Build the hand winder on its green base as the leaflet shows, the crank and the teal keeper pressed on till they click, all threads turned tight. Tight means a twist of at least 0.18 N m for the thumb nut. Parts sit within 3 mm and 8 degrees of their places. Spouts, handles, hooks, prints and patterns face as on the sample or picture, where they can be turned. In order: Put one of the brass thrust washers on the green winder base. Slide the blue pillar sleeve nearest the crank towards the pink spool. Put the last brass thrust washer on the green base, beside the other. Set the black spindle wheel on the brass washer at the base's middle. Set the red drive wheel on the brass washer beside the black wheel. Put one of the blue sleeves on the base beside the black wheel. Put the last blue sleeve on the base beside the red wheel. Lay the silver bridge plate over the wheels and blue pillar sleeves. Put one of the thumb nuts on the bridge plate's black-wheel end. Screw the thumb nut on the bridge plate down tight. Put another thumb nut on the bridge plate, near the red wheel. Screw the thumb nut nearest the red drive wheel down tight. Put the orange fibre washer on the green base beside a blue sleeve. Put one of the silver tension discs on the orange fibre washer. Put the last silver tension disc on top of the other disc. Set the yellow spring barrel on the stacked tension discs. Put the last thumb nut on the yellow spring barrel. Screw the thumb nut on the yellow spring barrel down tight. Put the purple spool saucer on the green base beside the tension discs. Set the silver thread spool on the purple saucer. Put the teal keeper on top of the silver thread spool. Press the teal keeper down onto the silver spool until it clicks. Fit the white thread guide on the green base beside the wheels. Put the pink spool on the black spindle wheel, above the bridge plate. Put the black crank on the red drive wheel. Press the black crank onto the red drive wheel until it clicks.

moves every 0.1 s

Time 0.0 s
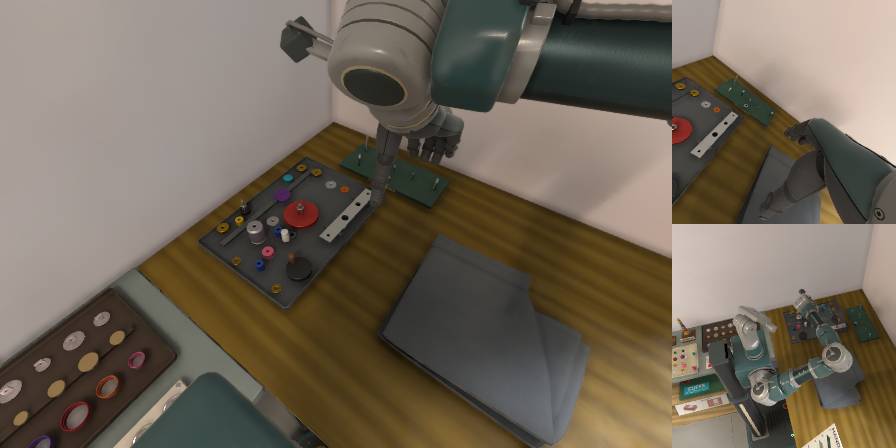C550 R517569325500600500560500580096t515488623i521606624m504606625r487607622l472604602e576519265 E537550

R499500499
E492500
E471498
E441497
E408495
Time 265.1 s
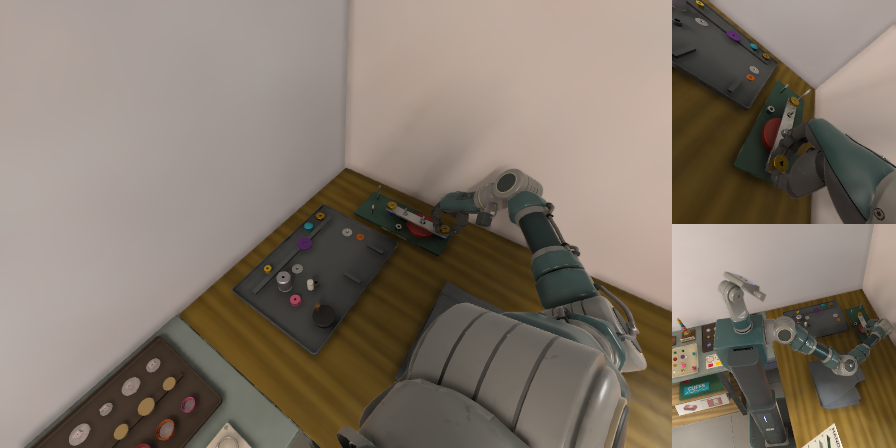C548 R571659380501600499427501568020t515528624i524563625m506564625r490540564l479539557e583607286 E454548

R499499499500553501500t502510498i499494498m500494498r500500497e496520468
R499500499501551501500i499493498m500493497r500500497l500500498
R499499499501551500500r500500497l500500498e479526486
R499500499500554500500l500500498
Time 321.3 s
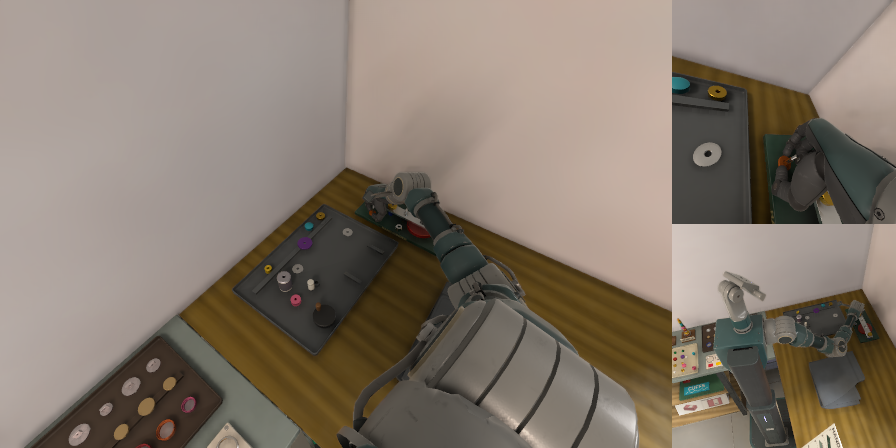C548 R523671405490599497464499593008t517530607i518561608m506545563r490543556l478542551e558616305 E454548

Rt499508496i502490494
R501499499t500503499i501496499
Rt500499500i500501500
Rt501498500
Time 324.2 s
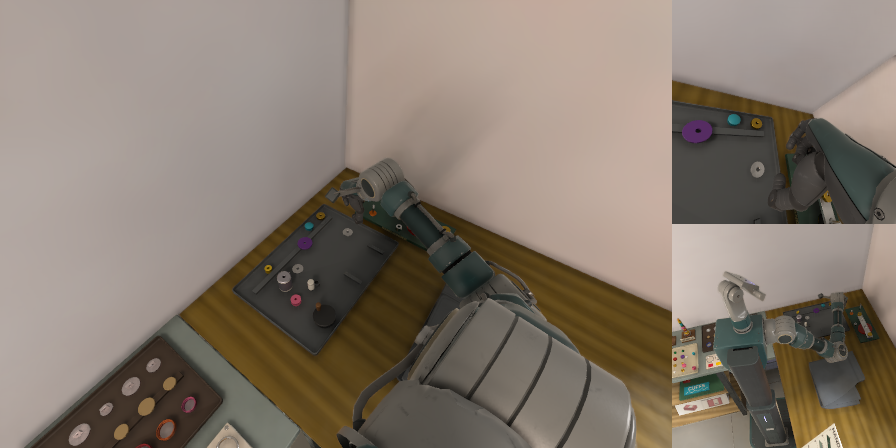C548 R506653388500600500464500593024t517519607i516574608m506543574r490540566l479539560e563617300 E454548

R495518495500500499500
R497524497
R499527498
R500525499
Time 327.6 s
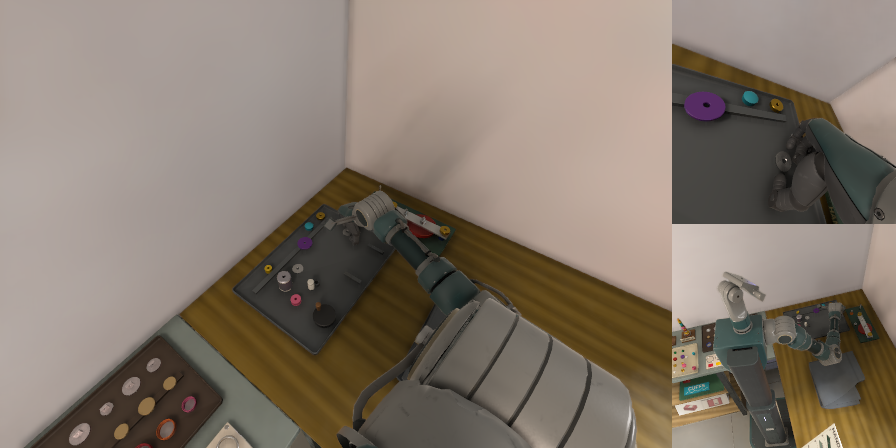C548 R505673388500600501464500593024t516519606i516574607m506543574r490540566l479539560e558623296 E454548

Ri499502501
hold
Rt500501500
R500501498t500502500i500498501
Rt501504500i501496500
Rt501504500i501495500
Ri501495500
Rt500503500i500495500
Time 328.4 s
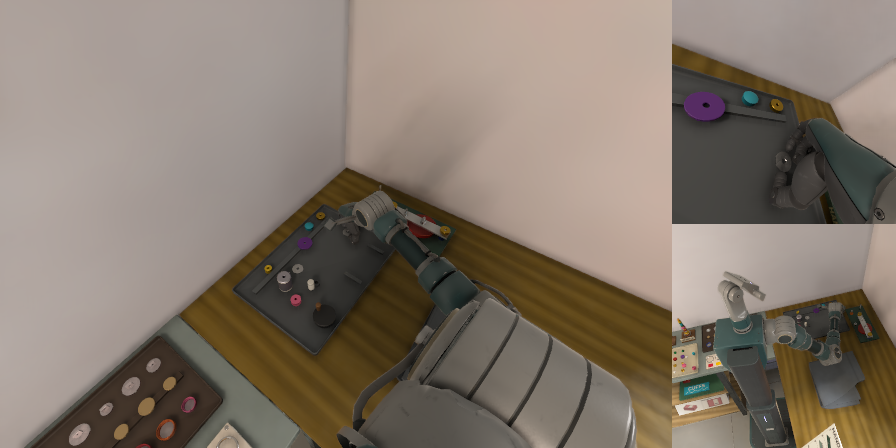C548 R505673388500600500464500593019t517523606i517570607m506543574r490540566l479539560e558623295 E454548

Ri500496500
Rt500503500i500495500
Rt501503500
Rt501504500i501496500
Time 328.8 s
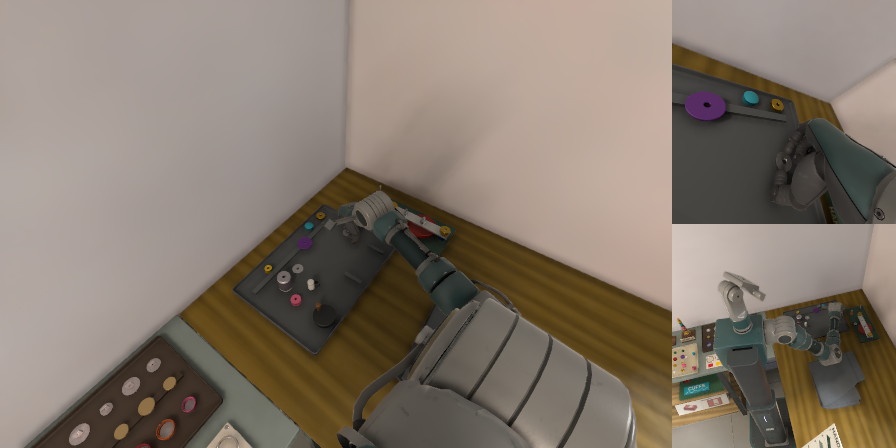C548 R505673388500600500464500593015t516525606i517566607m506543574r490540566l479539560e558623296 E454548

Ri501496500
Rt500499500i500499500
Rt500502499i500497499m500500499r500500499l500501499
Rt500503499m500500497r500500497l501500497
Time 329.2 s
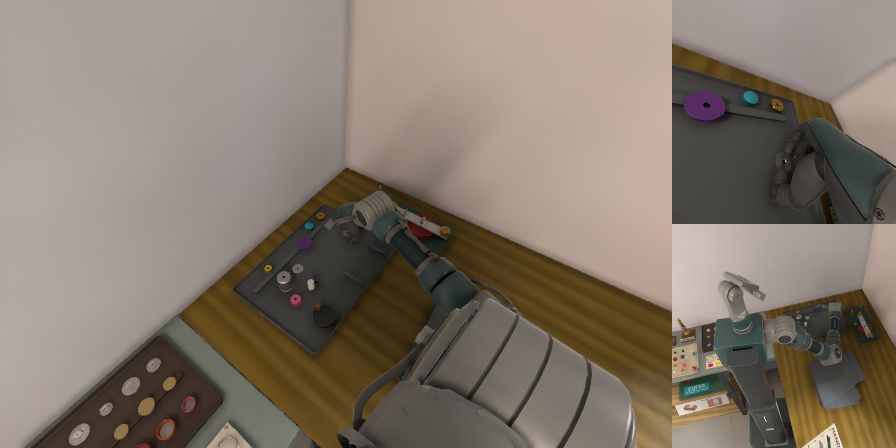C548 R505673388500600500464500593013t517526606i518564607m506543574r490540565l478539559e558623296 E454548

Rt500504499i500496499
Ri501496499m500500497r500500497l501501497
Rm500500497r500500497l501500497
Rm500500497
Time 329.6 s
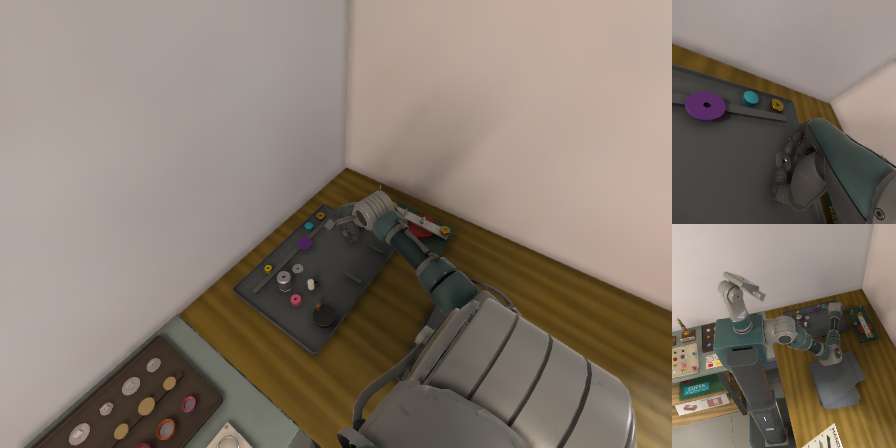C548 R505673388500600500464500593012t517527606i518565608m506544570r490540562l479540556e558623296 E454548

R501500499i501495498m500500497r500500497l500500498
R500495498r500501499l500501499
R500488498l500501500
R500477499m500500501r499501501
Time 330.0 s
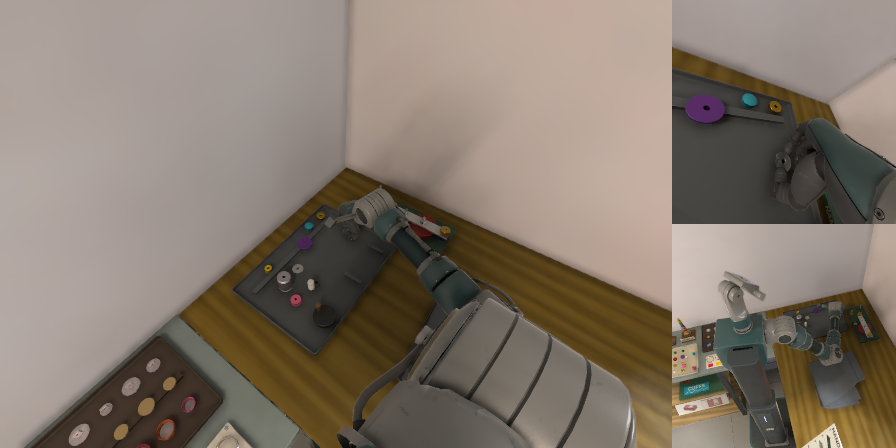C548 R505670388500600500464500593012t518527607i518565608m506544567r491541560l479540554e559622295 E454548

R501468499l500500501
R502458500l500500501
R506453503
R516459512
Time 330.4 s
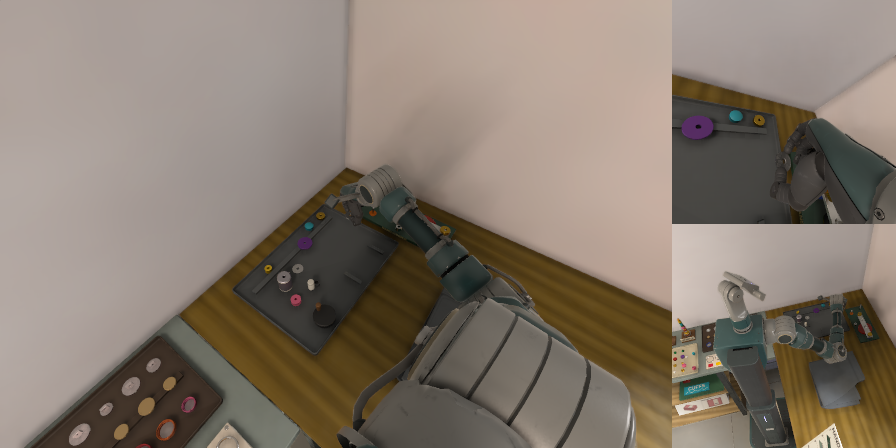C548 R507653389500600501464500593012t518528607i518565608m506544568r490541561l478540555e562618299 E454548

R525470521
R529484525
R527494524
R523501519
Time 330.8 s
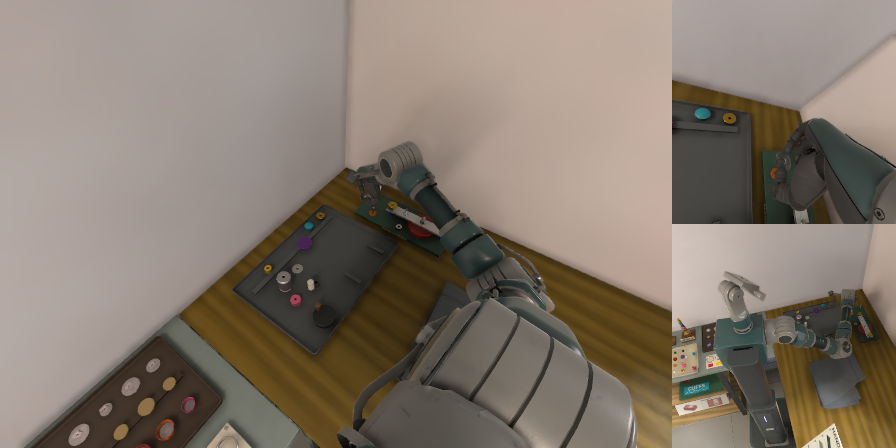C548 R517648398500600500464500593012t518528607i518565608m506544568r490541561l478540555e565611304 E454548

R519503514
R514506510
R511509508
R506513505
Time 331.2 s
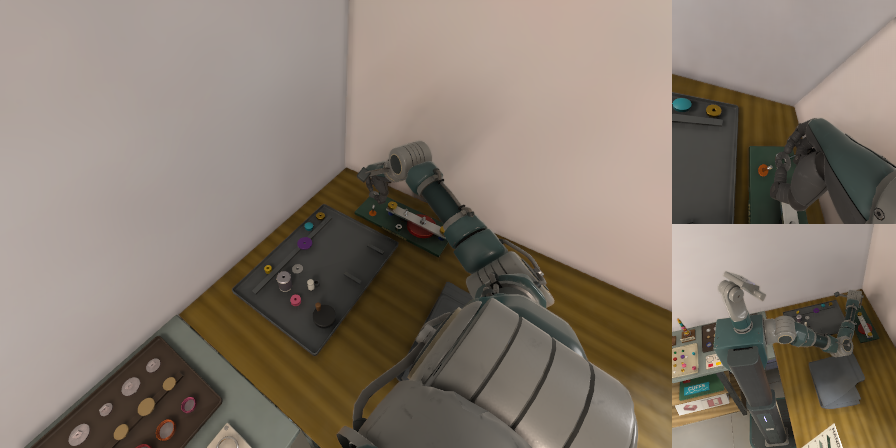C548 R524651404500600500464500593012t518528607i518565608m506544568r490541561l478540555e565610306 E454548

R503516502
R501517499
R500515499
R500509498
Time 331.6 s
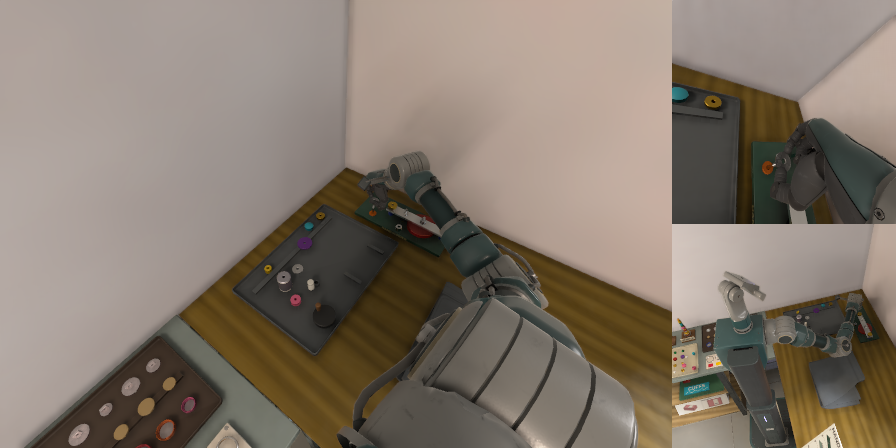C548 R524658405500600500464500593012t518528607i518565608m506544568r490541561l478540555e563611306 E454548

hold
hold
hold
R500499499
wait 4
R500503499501500501500
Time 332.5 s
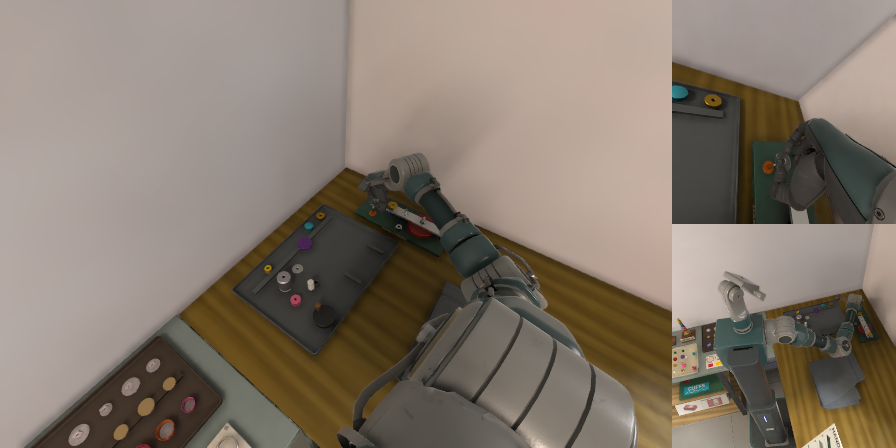C548 R524659405500600500464500593012t518528607i518565608m506544568r490541561l478540555e563612306 E454548

R500507499
R500507499
R500504500
R500503499
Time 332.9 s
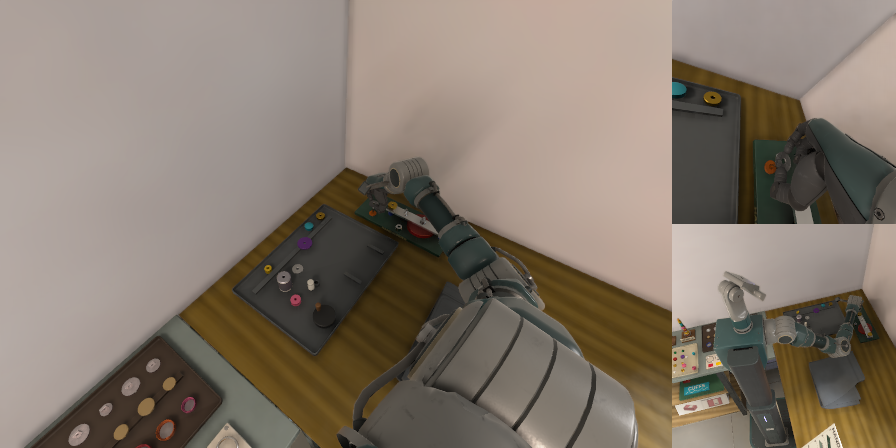C548 R524662405500600501464499593012t518528607i518565608m506544568r490541561l478540555e562613305 E454548

R500503498
R500502498
hold
hold
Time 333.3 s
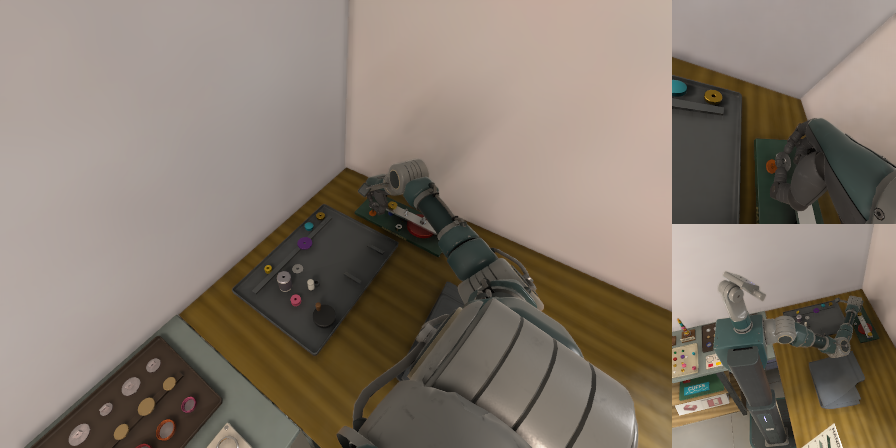C548 R524663405500600501464499593012t518528607i518565608m506544568r490541561l478540555e562613305 E454548

hold
hold
R500503498
R500508498
R500512498
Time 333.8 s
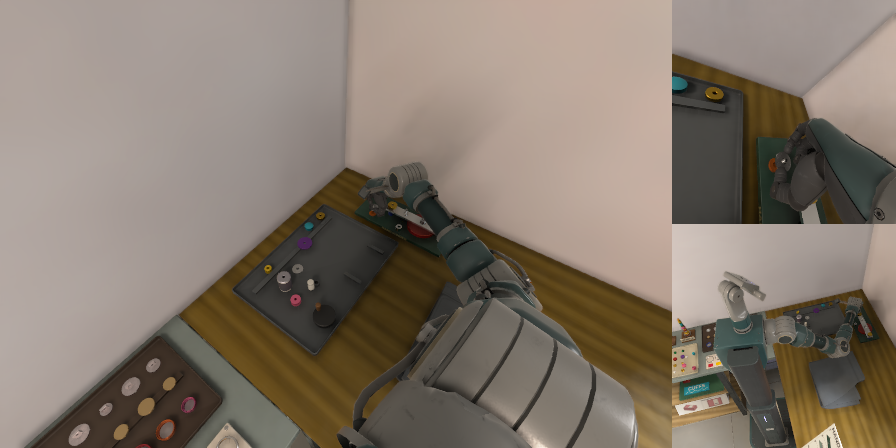C548 R524665405499600501464499593012t518528607i518565608m506544568r490541561l478540555e562613305 E454548

R500511499
R500511499
R500510499
hold
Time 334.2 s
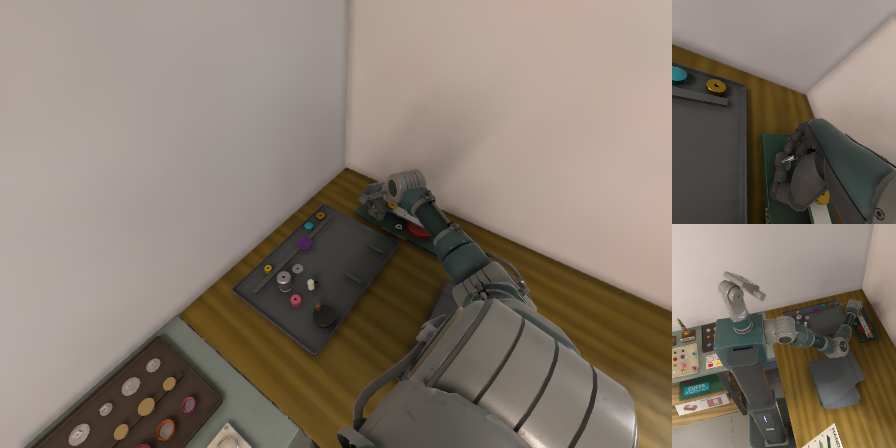C548 R524670405499600501464499593012t518528607i518565608m506544568r490541561l478540555e560615305 E454548

Rt499502499i501496499r500500501
Rt499501500i500499500r500500501
Rt500499500i500501500r500500499
Rt500498500i500502500r500500499
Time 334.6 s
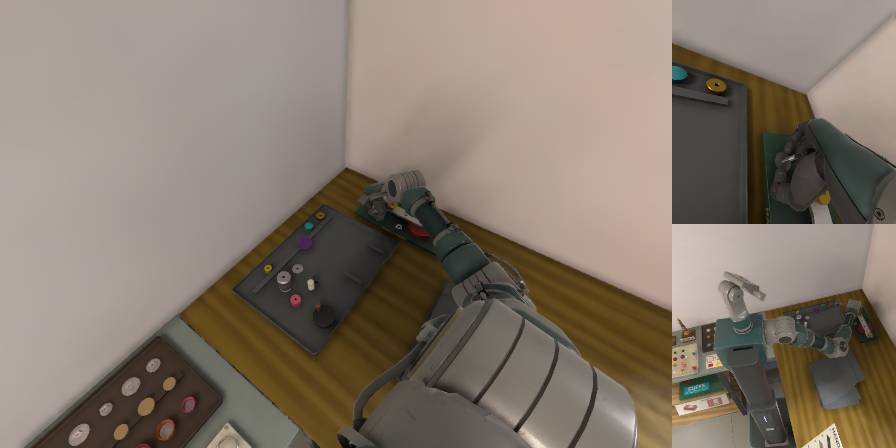C548 R524670405500600501464499593012t518527607i518565608m506544568r490541561l478540555e560615305 E454548

Rt500497500i500503500
Rt500497500i500503500
Rt499496500i499505500m500500502r500500502l500500502
Rm500500504
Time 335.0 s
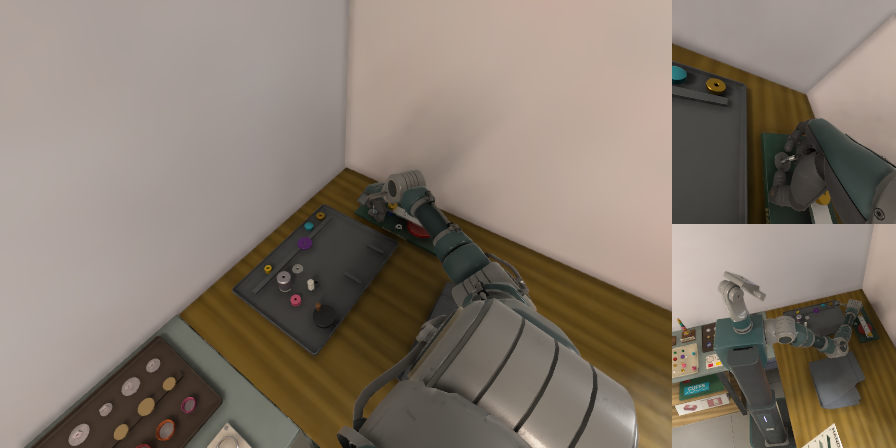C548 R524670405500600501464499593019t517523607i518570608m506543569r490541561l478540556e560615305 E454548

Rm500500505
Rr500500502l500500502
Rr500500502
Rm500500501r500500502
Rr500500502
Rl501500501
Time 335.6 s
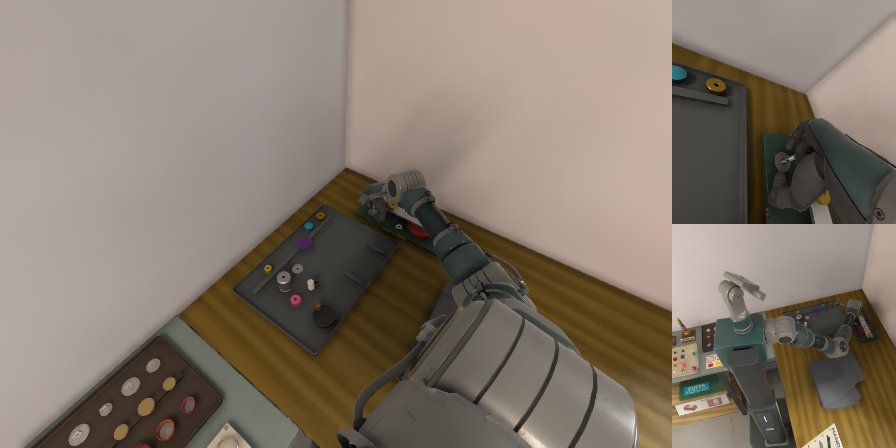C548 R524670405500600501464499593021t517522607i517572608m506543574r490541565l478540559e560615305 E454548

hold
R500498498l501499501
R500492498
R500484498t500498499i499502499
R499472498i499503499
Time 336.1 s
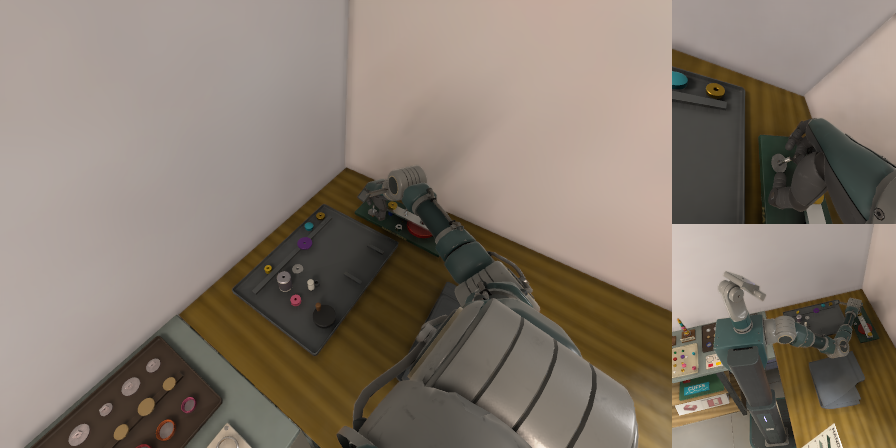C548 R524666405500600501464499593022t517521606i517573608m506543574r490541566l479539560e561614304 E454548

R498462497500499500500t500498500
R492457491500493500500i500501500
R484461484500487500500
R479473479500483500500
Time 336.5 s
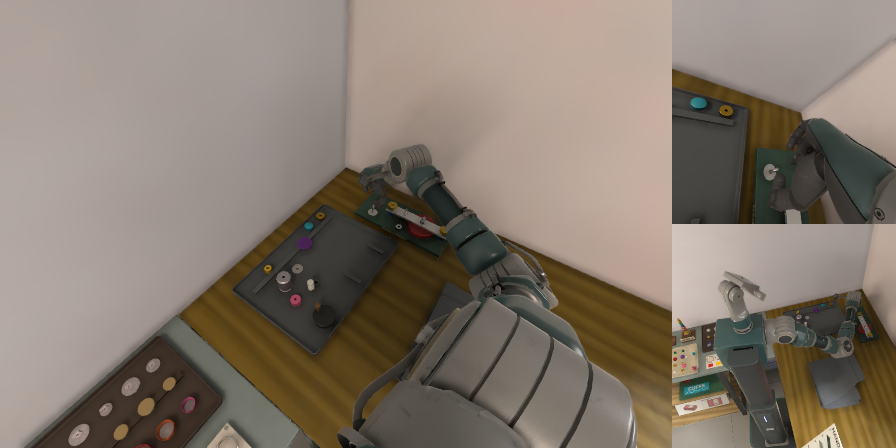C548 R520650401500600501453499588024t517519607i516574607m506543574r490541566l479539560e566610305 E454548

R476486477500481500500
R475495476500481500500
R475498477500481500500
R476500477500480500500
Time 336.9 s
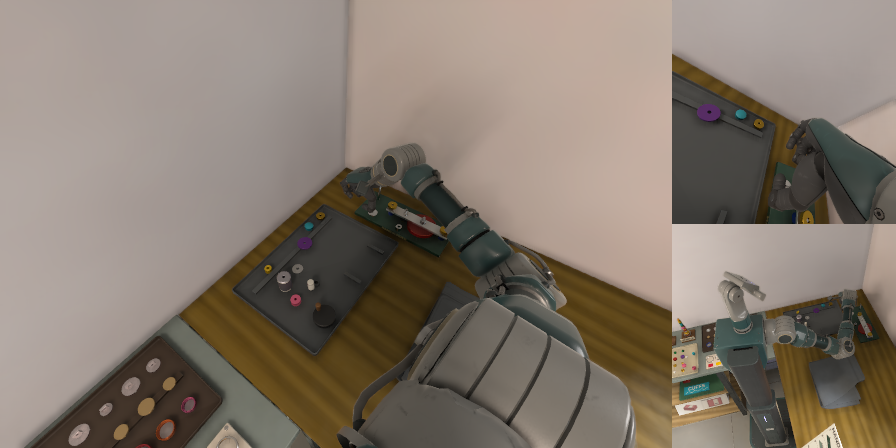C548 R511648393500600501433499575024t517519607i516574607m506543574r490541566l479539560e568609305 E454548

R476500477500480500500
R476499476500481500500
R476499476500481500500
R476499476499480500500
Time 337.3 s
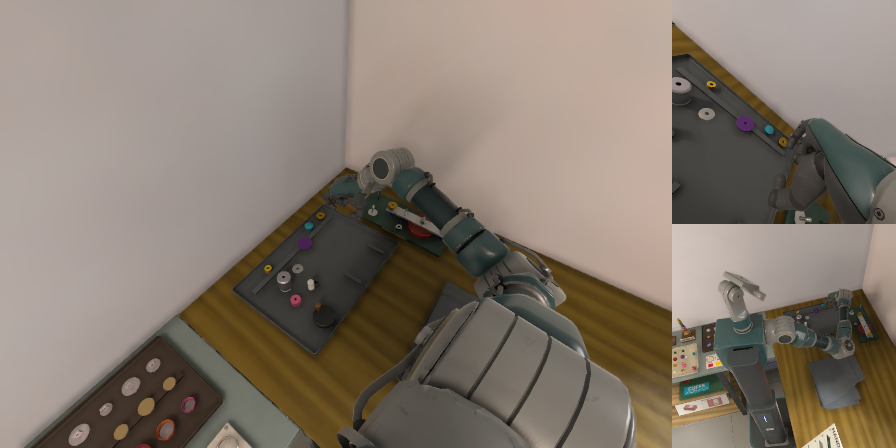C548 R499648382500600501413499550024t517519607i516574607m506543574r490541566l479539560e568608305 E454548

R476499477499480500500
R476499477500481500500
R476500477500481500500
R476500477500481500500
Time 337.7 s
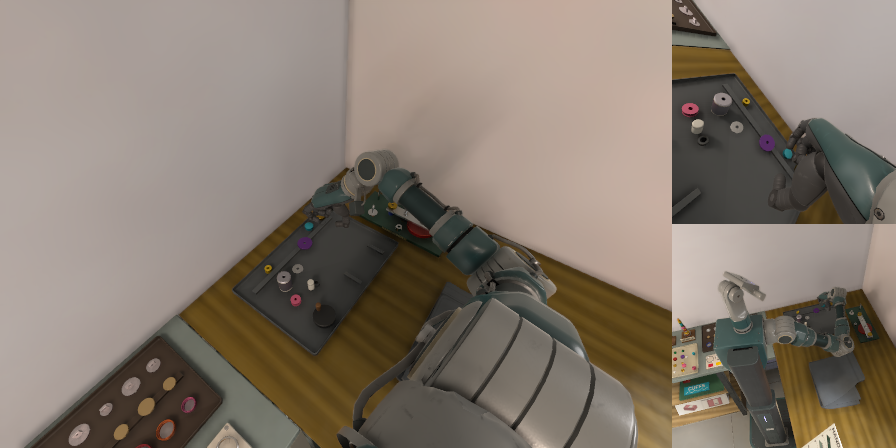C548 R489648373500600500403500523024t517519607i516574607m506543574r490541566l479539560e565608308 E454548

R476501477500481500500
R476502476500481500500
R476503477500481500500
R477505477500481500500
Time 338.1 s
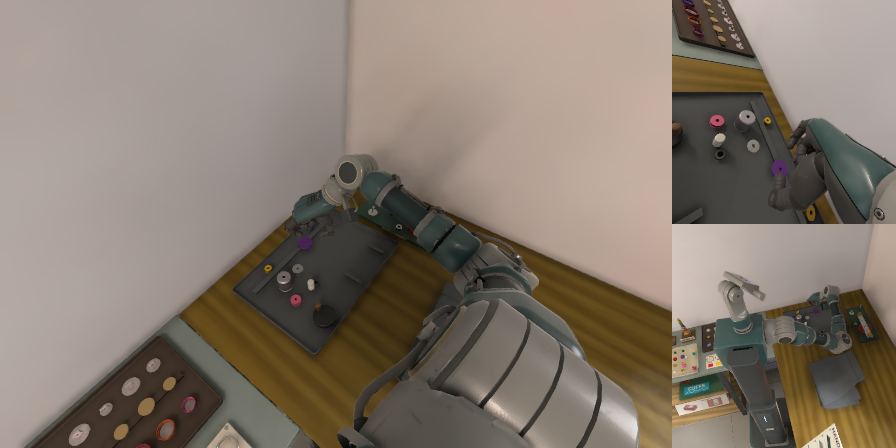C548 R480649365500600501400500499024t517519607i516574607m506543574r490541566l479539560e561609310 E454548

R479507479500482500500
R482509482499485500500
R486511486499489500500
R490513490500492500500
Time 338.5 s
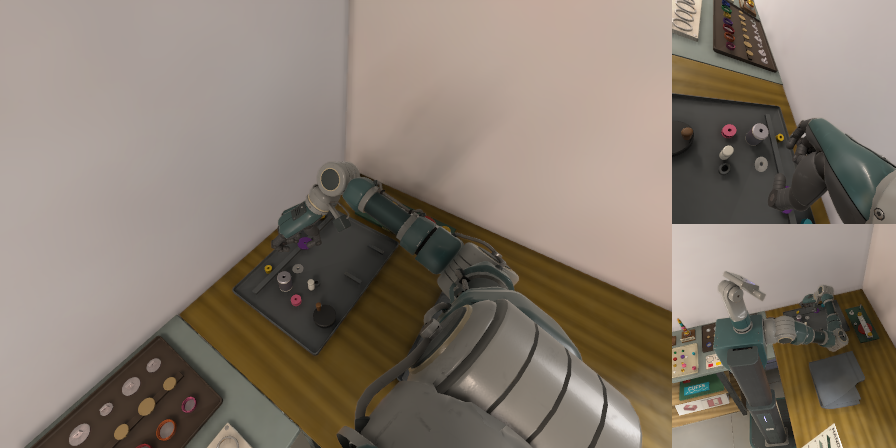C548 R473653358500600500403500477024t517519607i516574607m506543574r490541566l479539560e555611312 E454548

R494516492500495500500
R497521496500497500500
R499526498
R499524499
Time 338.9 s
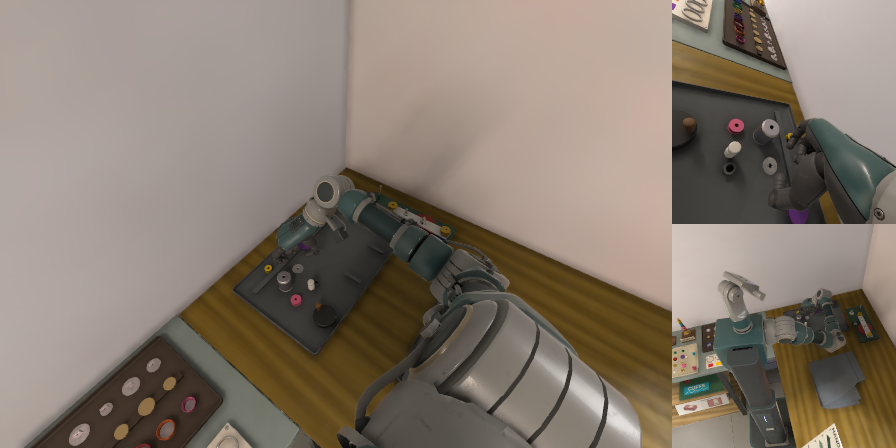C548 R471663356500600499404500471024t517519607i516574607m506543574r490541566l479539560e552614311 E454548

R500519499
R500511498
hold
hold
hold
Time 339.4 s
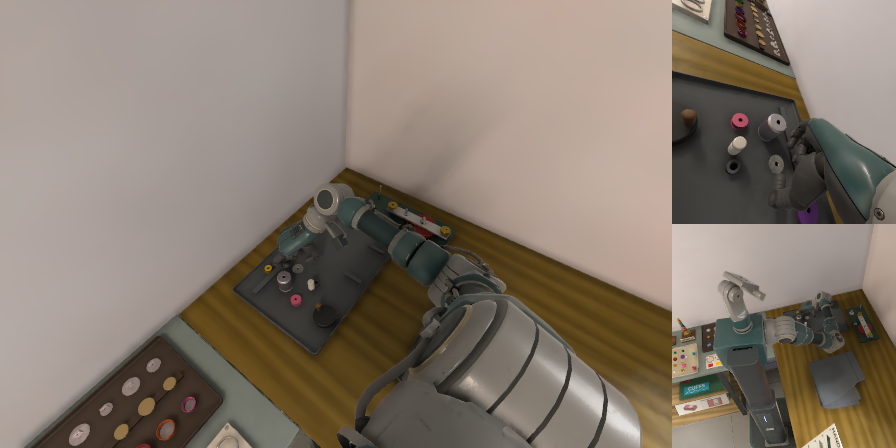C548 R471667356500600499404500471024t517519607i516574607m506543574r490541566l479539560e551616310 E454548

hold
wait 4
R500505500
R499510500501500500500
R499512499
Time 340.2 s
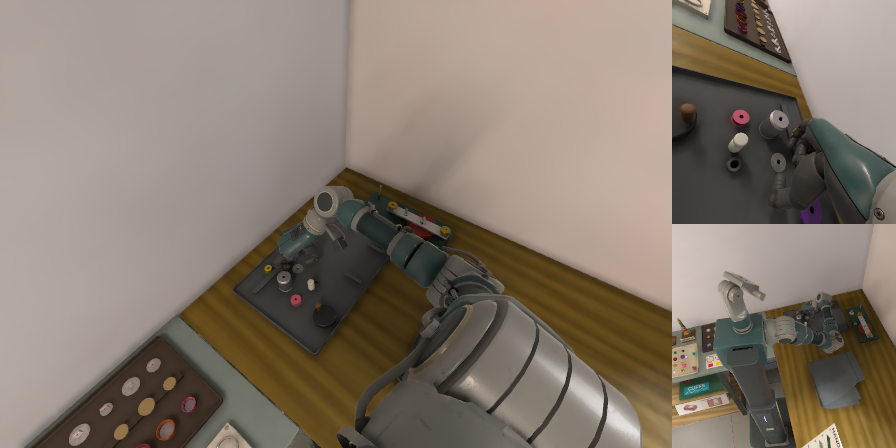C548 R471669357500600500404500471024t517519607i516574607m506543574r490541566l479539560e550616310 E454548

R500509499
R500507499
R500506499
hold
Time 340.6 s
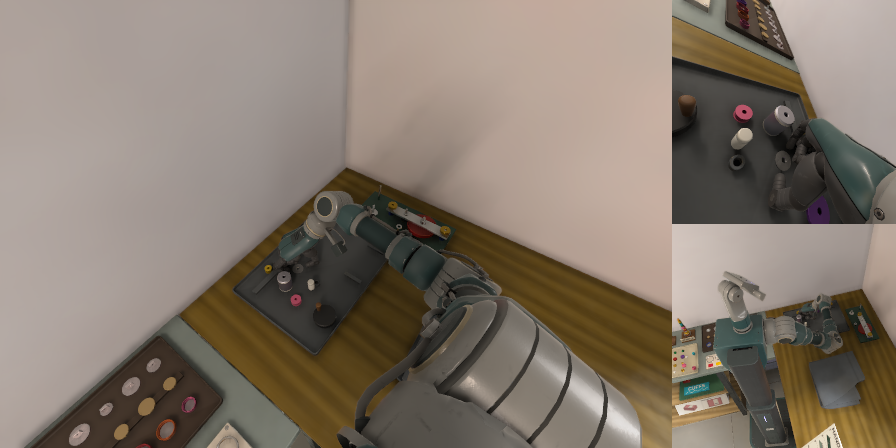C548 R471673357500600500404500471024t517519607i517574607m506543574r490541566l479539560e549617309 E454548

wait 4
R500501499
R500503499
hold
hold
Ri500500501
Ri499500502
hold
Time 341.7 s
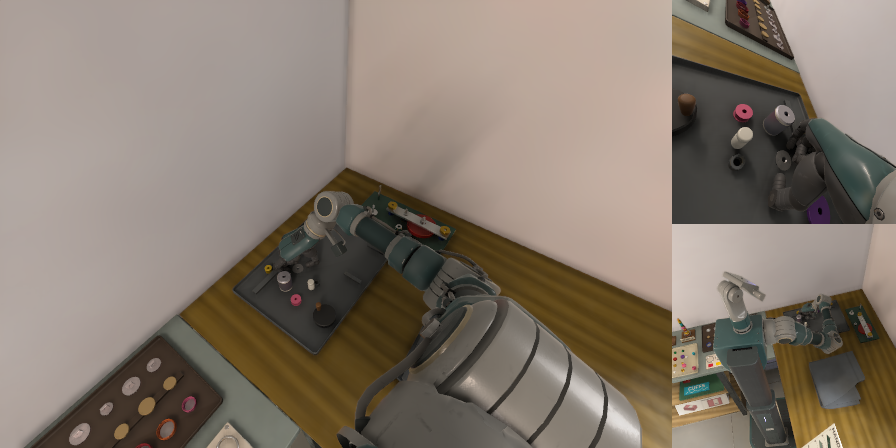C548 R470673357500600500404500471024t517519606i517574607m506543574r490541566l479539560e549617309 E454548

Rt499500500
Ri499501502
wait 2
R501502499i499502502
R501501499t501502500i500498501
Rt501504500i500495501
Ri501495500
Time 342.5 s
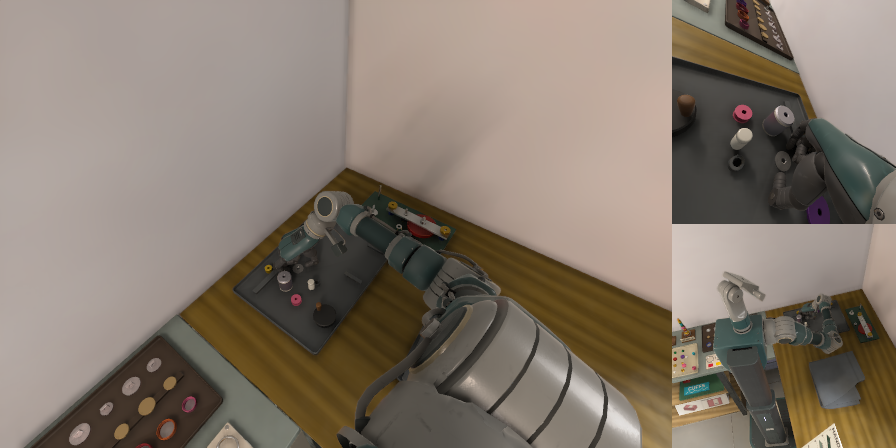C548 R470673357499600500404499471021t517522606i517572608m506543574r490541566l479539560e549617309 E454548

R501501499t501503500i501495500
Rt500503500i500495500
Ri500495500
Rt500502500i500495500
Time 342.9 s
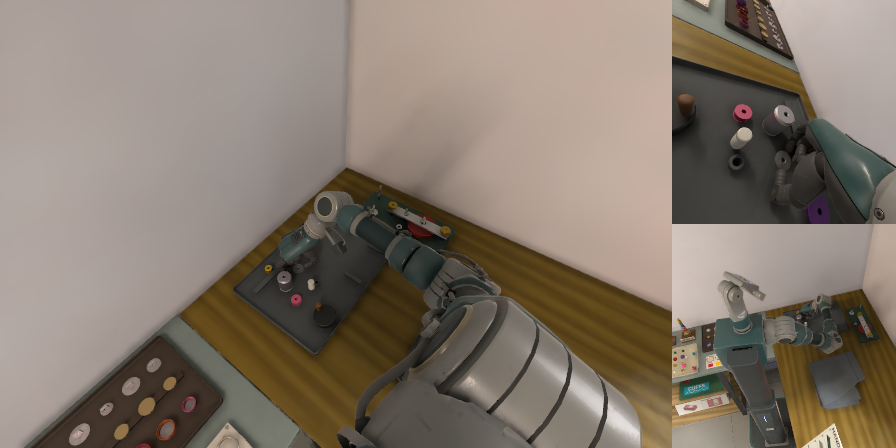C548 R471673357500600500404500471016t517525606i517568607m506543574r490541566l479539560e549617309 E454548

Rt500503500i500495500
Ri501495500
Rt501503500
Rt500500499i500499499
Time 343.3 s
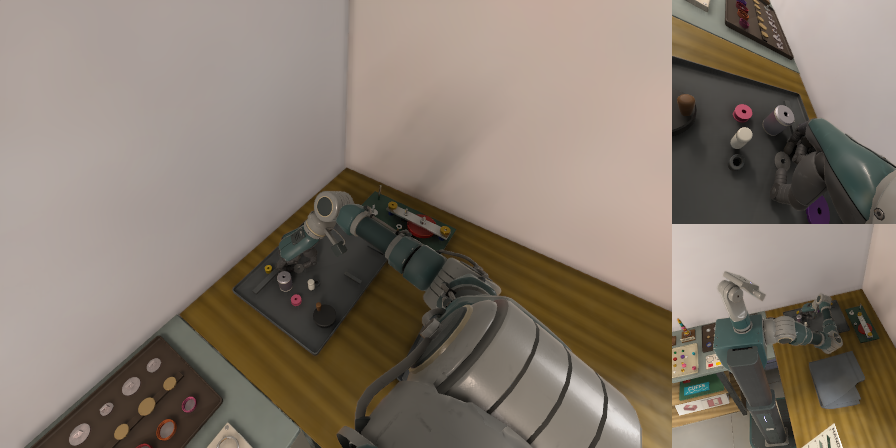C548 R471673357500600500404500471012t517527607i518565608m506543574r490541566l479539560e549617309 E454548

Rt500503498i500497498m500500497r500500497l500500498
hold
Ri501496499m500500497r500500497l501500497
Rm500500497r500500497l501501497
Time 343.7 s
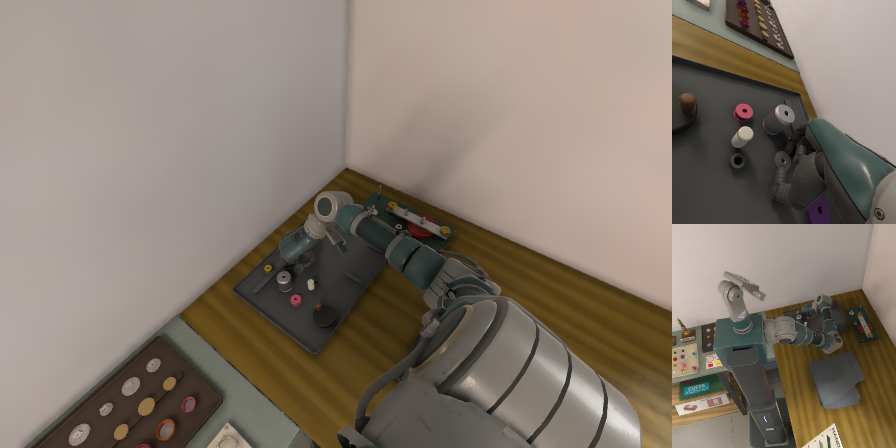C548 R471673357500600500404500471012t517527606i518565607m506543571r490541563l479539557e549617309 E454548

Rm500500497
Rt500502499m500500497r500500497l500500498
R500499498m500500497r500501497l500500498
R500494498r500501498l500501499
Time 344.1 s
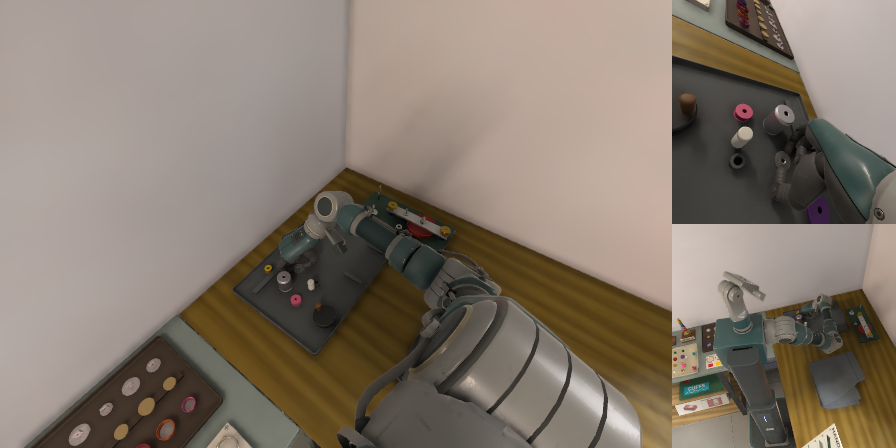C548 R471673357500600500404500471012t517528606i518565608m506544567r490541559l479540554e549617309 E454548

R500486498m500501500r500501500l500501500
R499472498i500495498m500500501r500500502l500500501
R500461499500501500500m500500502
R505453503500504500500e509488507
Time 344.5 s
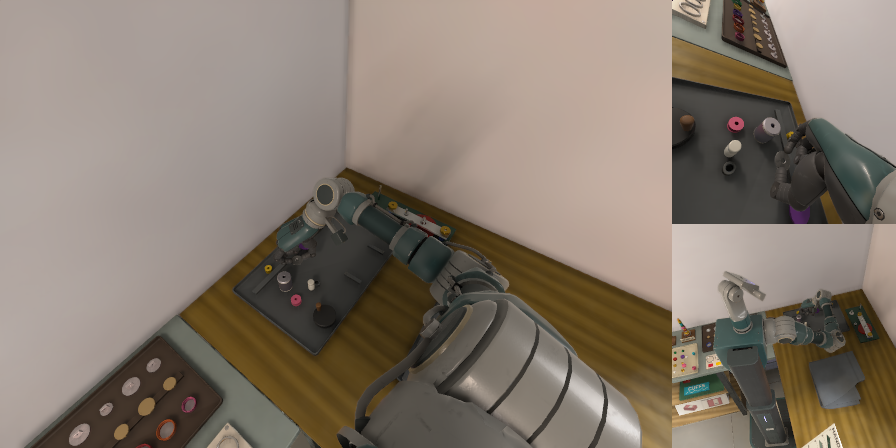C548 R471663357500600500404500472012t517528606i517565608m506544568r490541561l478540555e552614311 E454548

R512452509500508500500e512487506
R520464516500513500500
R526480521500516500500
R529492524499519500500
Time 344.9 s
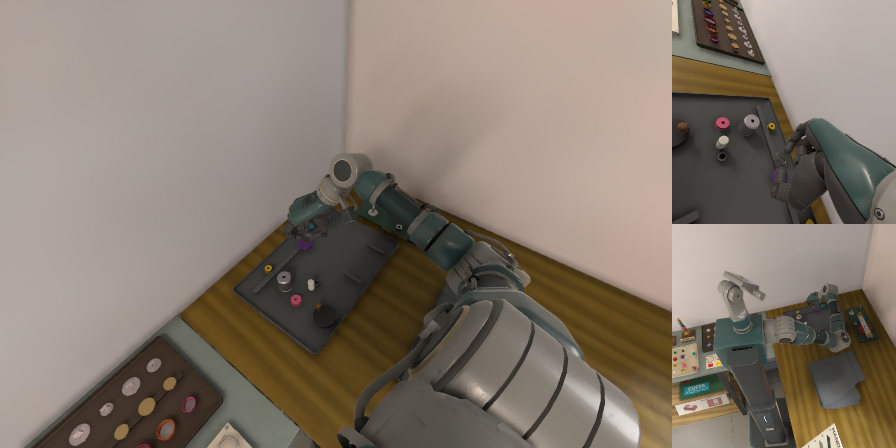C548 R480648365500600500400500492012t517528606i517565608m506544569r490541561l478540555e558610312 E454548

R529497525500519500500
R529499525500519500500
R529499524501519500500
R529499524501519500500
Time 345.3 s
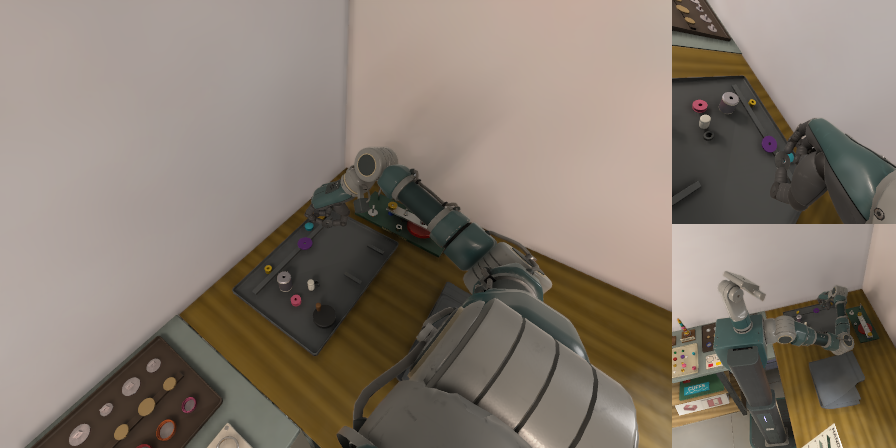C548 R491648374500600500401500517012t517528606i517565608m506544569r490541561l478540555e564608309 E454548

R529499524500519500500
R529499525500520500500
R528499525500520500500
R529499525501519500500
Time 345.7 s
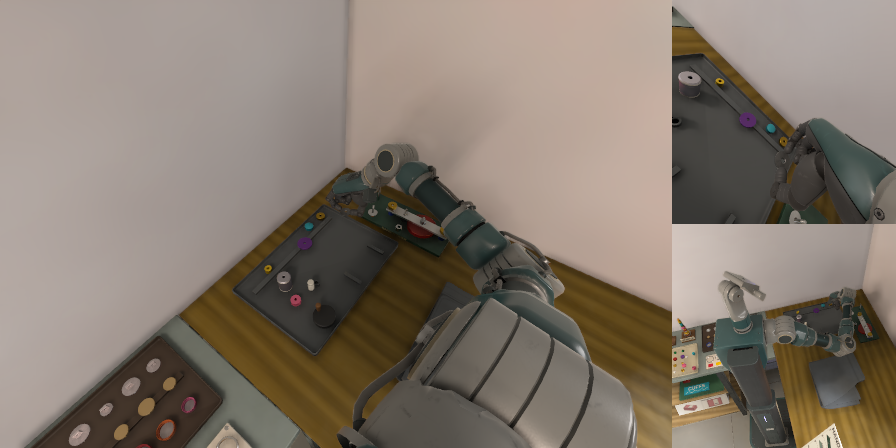C548 R504648387500600499412500547012t517528606i517565608m506544569r490541561l478540555e567606308 E454548

R529499525501519500500
R529500524500519500500
R529501524500519500500
R527502522501518500500
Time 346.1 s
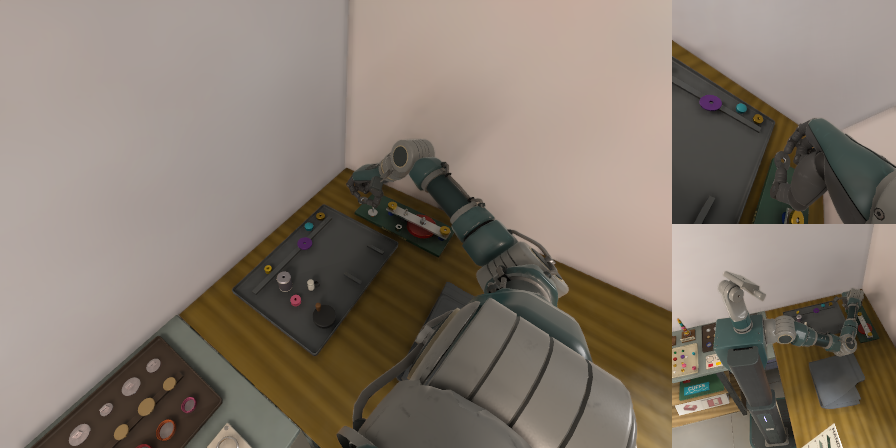C548 R517649397499600500428500569012t517528606i517565608m506544569r490541561l478540555e568605308 E454548

R523504519501516500500
R518505515500512499500
R514506512500509499500
R509510507501506500500
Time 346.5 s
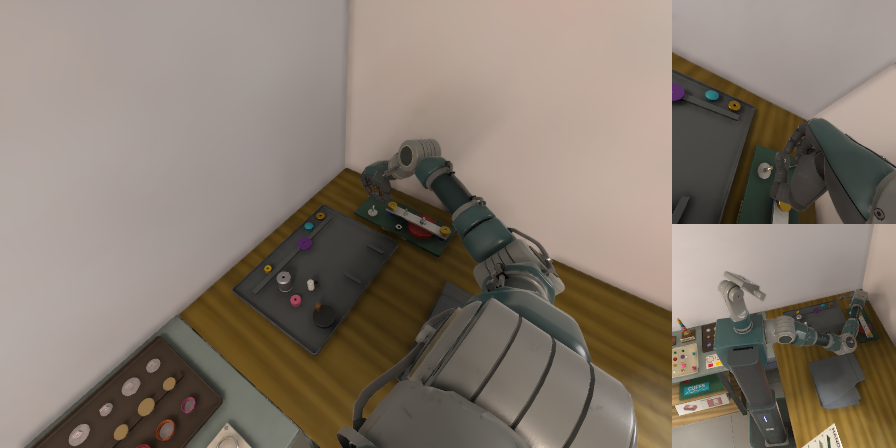C548 R523651404500600500439500580012t517528606i517565608m506544569r490541561l478540555e567605309 E454548

R506515503501504500500
R503517501
R501516500
R500510499
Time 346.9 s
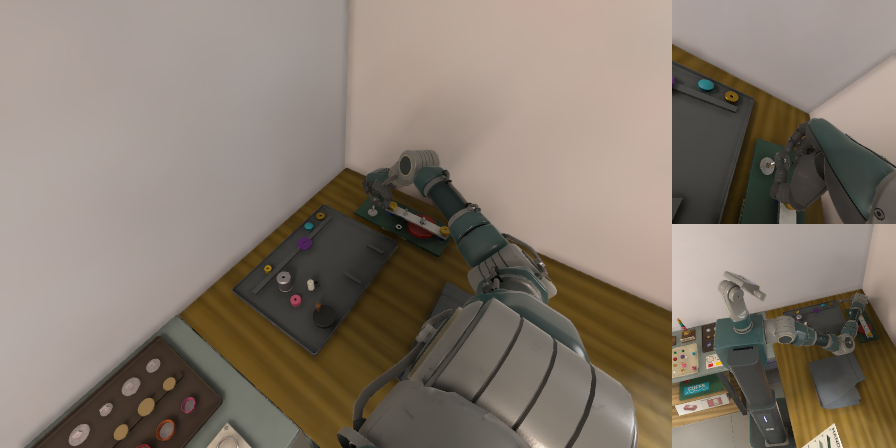C548 R525659405500600500442500582012t517528606i517565608m506544569r490541561l478540555e565607308 E454548

hold
hold
R499499498
hold
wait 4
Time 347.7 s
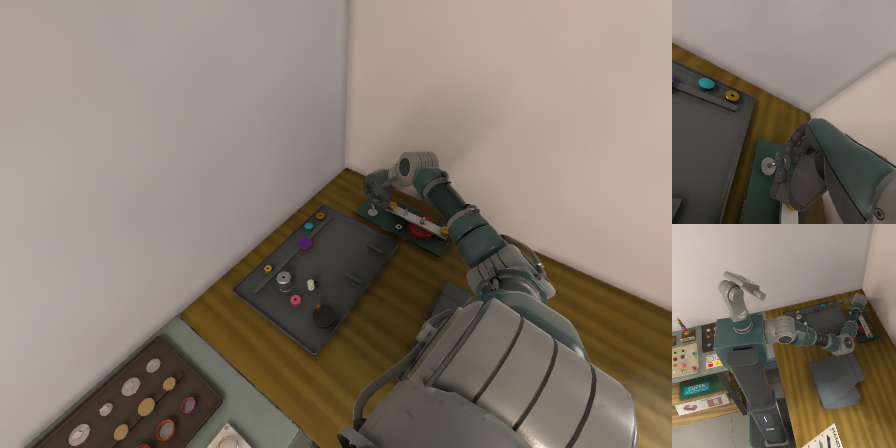C548 R525659405500600500442500582012t517528606i517565608m506544569r490541561l478540555e565608308 E454548

R500503498
R499507498
R499507499
R500504500
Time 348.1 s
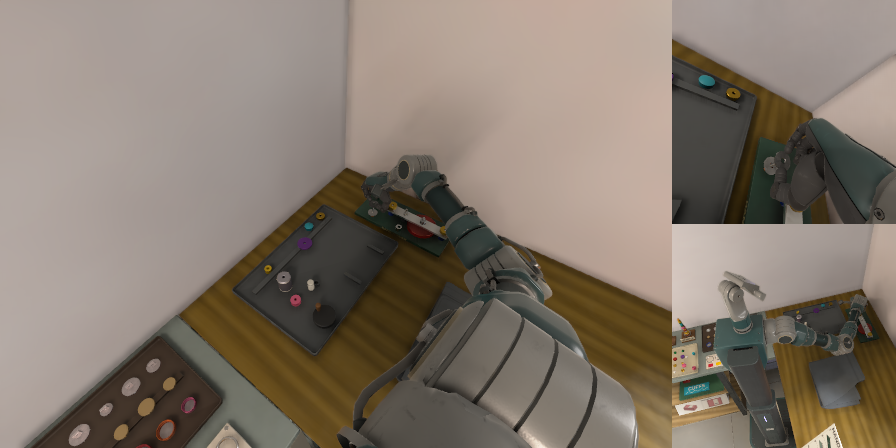C548 R525661405500600500442500582012t517528606i517565608m506544569r490541561l478540555e564608308 E454548

R500503499
R500503498
R500502498
R500500498500501500500
